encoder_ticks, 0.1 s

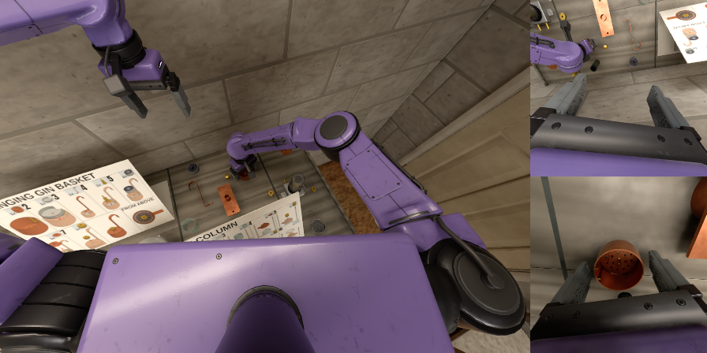R joints 83 -9 53 64 -62 -64 53, 465 74 32, 0 0 -100, -58 81 0, 88. L joints 153 48 45 111 -20 -103 78, 437 224 439, 0 0 -100, 0 100 0, 94. Torso joints 823. Base. Head -2 66. Camera 110 -2 756, 41 -2 -91, -4 -100 0
2996,1950,2653,2775,1345,1314,2651,88,3787,2589,2561,3309,1822,875,2931,94,823,0,0,2048,2021,2794

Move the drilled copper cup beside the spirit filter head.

2997,1951,2653,2775,1346,1313,2651,81,3787,2589,2561,3309,1822,875,2931,94,823,0,0,2048,2021,2794
